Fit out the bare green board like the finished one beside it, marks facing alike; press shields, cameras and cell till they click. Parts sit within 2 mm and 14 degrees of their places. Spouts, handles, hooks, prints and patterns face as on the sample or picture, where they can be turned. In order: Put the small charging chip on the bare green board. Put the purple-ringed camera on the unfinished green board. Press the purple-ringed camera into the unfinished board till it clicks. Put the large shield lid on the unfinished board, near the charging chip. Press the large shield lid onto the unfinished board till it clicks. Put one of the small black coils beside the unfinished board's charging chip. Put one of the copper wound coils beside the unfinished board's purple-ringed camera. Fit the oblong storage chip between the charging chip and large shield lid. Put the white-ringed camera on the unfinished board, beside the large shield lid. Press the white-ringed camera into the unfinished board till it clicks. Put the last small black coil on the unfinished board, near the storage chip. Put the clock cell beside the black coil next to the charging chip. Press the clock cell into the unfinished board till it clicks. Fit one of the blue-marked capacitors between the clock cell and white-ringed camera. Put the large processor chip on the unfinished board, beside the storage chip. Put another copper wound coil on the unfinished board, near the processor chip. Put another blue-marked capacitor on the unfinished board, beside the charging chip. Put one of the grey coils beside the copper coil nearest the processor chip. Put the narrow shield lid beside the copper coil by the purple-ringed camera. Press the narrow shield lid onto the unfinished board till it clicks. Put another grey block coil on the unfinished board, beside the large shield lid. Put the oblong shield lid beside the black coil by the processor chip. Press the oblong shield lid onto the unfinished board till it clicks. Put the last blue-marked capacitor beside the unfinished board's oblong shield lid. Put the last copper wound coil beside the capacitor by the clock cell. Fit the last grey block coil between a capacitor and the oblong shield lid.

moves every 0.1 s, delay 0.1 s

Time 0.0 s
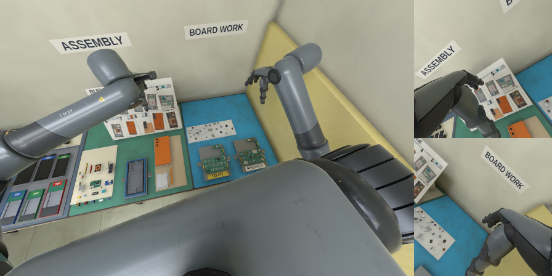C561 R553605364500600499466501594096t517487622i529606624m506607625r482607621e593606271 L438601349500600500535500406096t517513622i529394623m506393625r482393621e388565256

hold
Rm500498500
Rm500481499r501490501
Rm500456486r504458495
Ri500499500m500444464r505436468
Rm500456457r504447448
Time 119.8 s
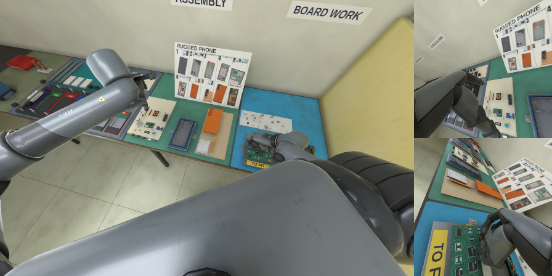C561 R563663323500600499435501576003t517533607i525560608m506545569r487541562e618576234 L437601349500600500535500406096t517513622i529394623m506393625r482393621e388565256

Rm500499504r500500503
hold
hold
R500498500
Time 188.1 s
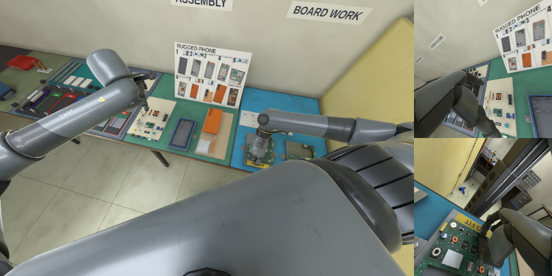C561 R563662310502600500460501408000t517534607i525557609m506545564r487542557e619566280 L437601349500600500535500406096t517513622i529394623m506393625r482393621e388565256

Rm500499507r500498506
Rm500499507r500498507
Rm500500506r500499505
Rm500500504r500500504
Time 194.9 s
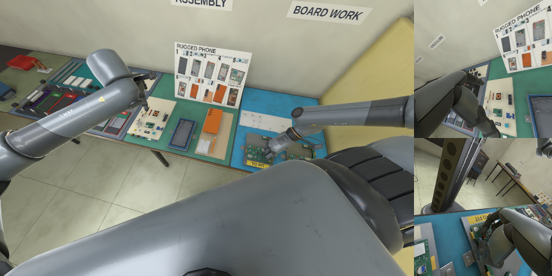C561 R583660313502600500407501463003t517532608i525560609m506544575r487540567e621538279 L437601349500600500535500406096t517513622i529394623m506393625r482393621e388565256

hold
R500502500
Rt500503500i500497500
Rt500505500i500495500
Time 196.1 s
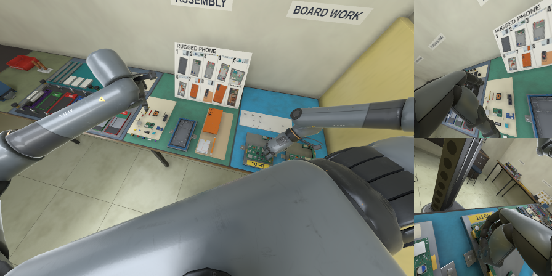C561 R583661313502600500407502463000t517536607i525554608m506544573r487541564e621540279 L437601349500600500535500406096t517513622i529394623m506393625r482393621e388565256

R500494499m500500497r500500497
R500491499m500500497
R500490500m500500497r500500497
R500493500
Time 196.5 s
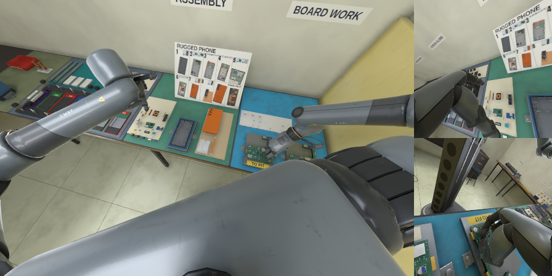C561 R583658313502600500407502463000t517537608i525554608m506544569r487541561e621537280 L437601349500600500535500406096t517513622i529394623m506393625r482393621e388565256

R500497500m500500497r500501497
R499499499500501500500
R499500499m500500497
R499501499m500501498r500501499
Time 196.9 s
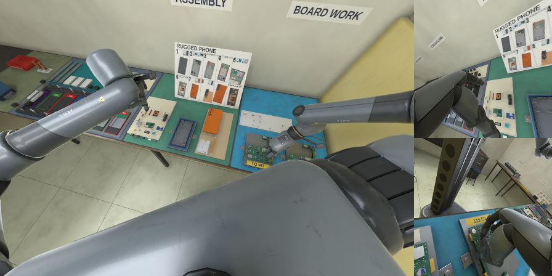C561 R583657313502600500407502464000t517537608i525554608m506544566r487541558e620535280 L437601349500600500535500406096t517513622i529394623m506393625r482393621e388565256

hold
R500501500500501500500
hold
hold
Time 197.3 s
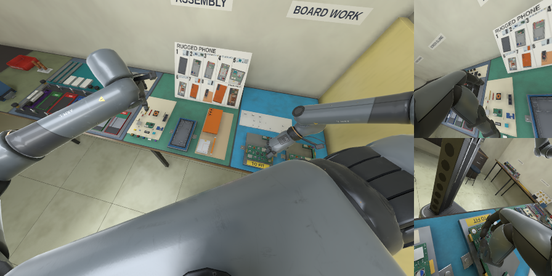C561 R583657313502600500407502465000t517537608i525554608m506545564r487542557e620535280 L437601349500600500535500406096t517513622i529394623m506393625r482393621e388565256

hold
R500502500500499500500
R499504500
R499506501
R500506501
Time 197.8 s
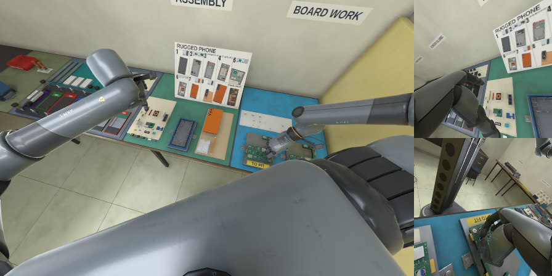C561 R583658313502600500407502464000t517537608i525554608m506545564r487542557e620537280 L437601349500600500535500406096t517513622i529394623m506393625r482393621e388565256

R500505500
R500504499
R500502500
R500501500t501503498i500497499
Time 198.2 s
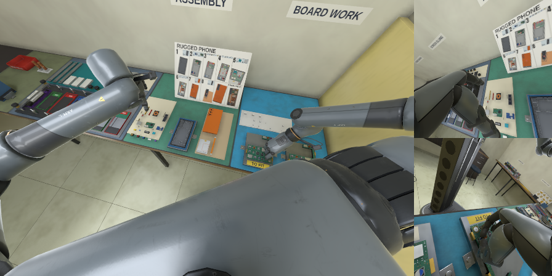C561 R583660313502600500407502464000t517537608i525554608m506545564r487542557e621540279 L437601349500600500535500406096t517513622i529394623m506393625r482393621e388565256

R500501500t500501500i500499500
Rt500499500i500501500
Rt500498500i500502500
Rt500497500i500503500
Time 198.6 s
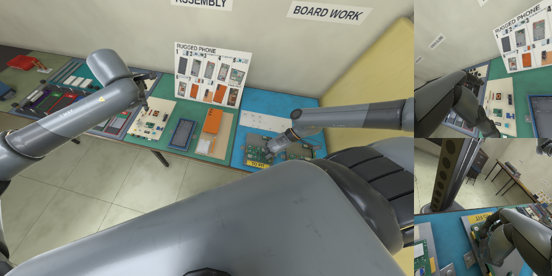C561 R583661313502600500407502464000t517536608i525554609m506545564r487542557e621540279 L437601349500600500535500406096t517513622i529394623m506393625r482393621e388565256

Rt500497500i500505500m500499504r500499503
Rm500499507r500499505
Rm500499507r500499505
Rt500499500m500500506r500499505
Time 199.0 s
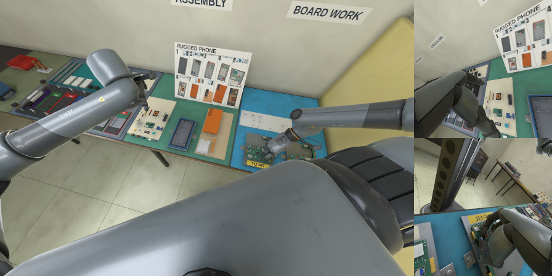C561 R583661313502600500407502464002t517533608i525559609m506544569r487541561e621540279 L437601349500600500535500406096t517513622i529394623m506393625r482393621e388565256

Rm500500504r500499505
hold
hold
R500498500
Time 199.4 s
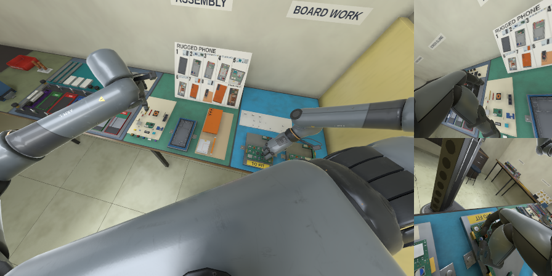C561 R583661313502600500407502464003t517533608i525560609m506544574r487540566e621540279 L437601349500600500535500406096t517513622i529394623m506393625r482393621e388565256

R500496500
R500492500500499500500
R501488499t500497500i500503500
R504483499t500492500i501508500
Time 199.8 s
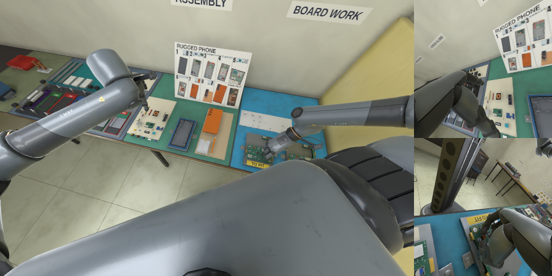C561 R583658313502600500407502463003t517533608i525560609m506544574r487540567e621538279 L437601349500600500535500406096t517513622i529394623m506393625r482393621e388565256

R507478499t500486500i501514500
R513475498t500485502i501517502
R518474497t500482509i501518510
R521476498t500484514i501515515
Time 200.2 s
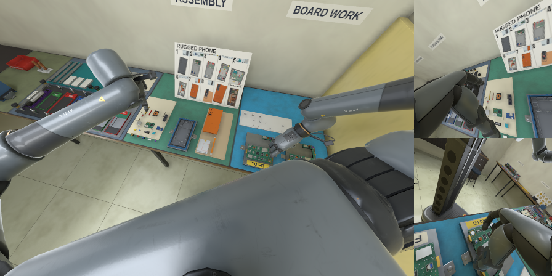C561 R587648312502600501407502463025t517518609i527576610m506544574r487540567e616525283 L437601349500600500535500406096t517513622i529394623m506393625r482393621e388565256

R522479498t500481513i501517513
R523480498t500482507i501517506
R524481498t500484501i501515501
R524483497499499500500i501509499
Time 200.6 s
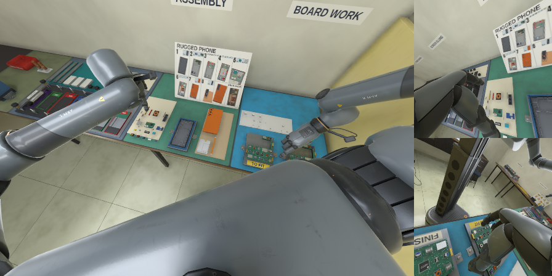C561 R597638311501600501407502463059t517496623i528599625m506544574r487540567e611515283 L437601349500600500535500406096t517513622i529394623m506393625r482393621e388565256

R522485497t500494499
R517488498t500497499
R511493499
R506497500
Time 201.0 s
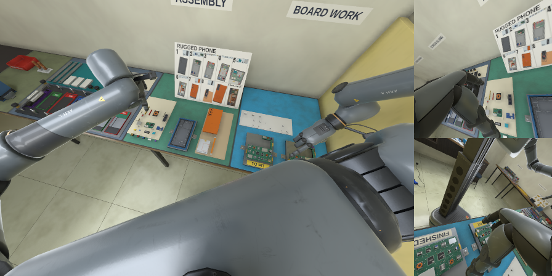C561 R606632310501600501407501463070t517488622i529605624m506544574r487540567e611511280 L437601349500600500535500406096t517513622i529394623m506393625r482393621e388565256

R502499500
hold
hold
hold
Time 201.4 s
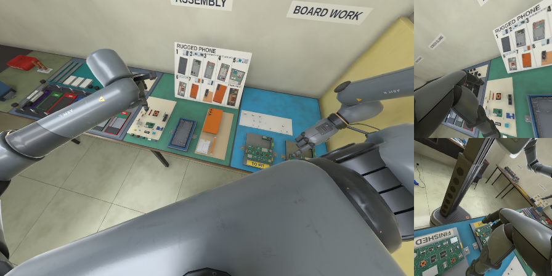C561 R606632310501600500407501463071t517487622i529605624m506544574r487540567e611511279 L437601349500600500535500406096t517513622i529394623m506393625r482393621e388565256

hold
hold
hold
hold
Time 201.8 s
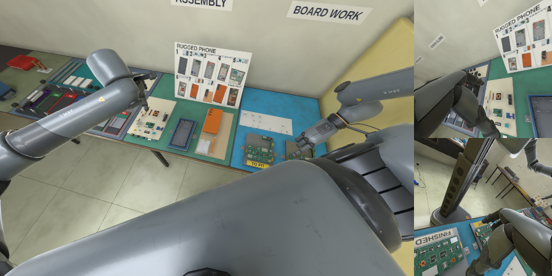C561 R606632310501600500407501463071t517487622i529605624m506544574r487540567e611511279 L437601349500600500535500406096t517513622i529394623m506393625r482393621e388565256

hold
hold
hold
hold
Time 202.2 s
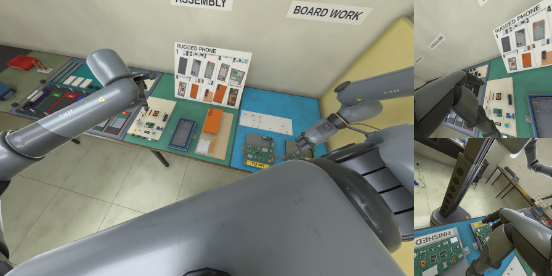C561 R606632310501600500407501463071t517487622i529605624m506544574r487540567e611511279 L437601349500600500535500406096t517513622i529394623m506393625r482393621e388565256

done
